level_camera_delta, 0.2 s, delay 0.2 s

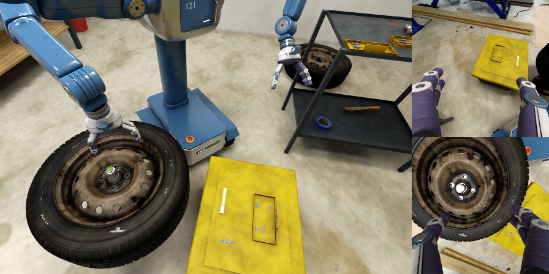R -268 534 408, 2 100 5, 90 -4 44, 109, tips 0 -64 146, 12 62 147, -12 62 147. L 370 515 724, 12 65 -75, -99 5 -12, 126, tips 0 75 145, 12 -74 147, -12 -74 147. Camera 1239, 2 77 64, 100 -3 0

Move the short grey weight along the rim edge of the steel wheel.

R499511470500533489474t500510499i500482499m500482499 L500500500
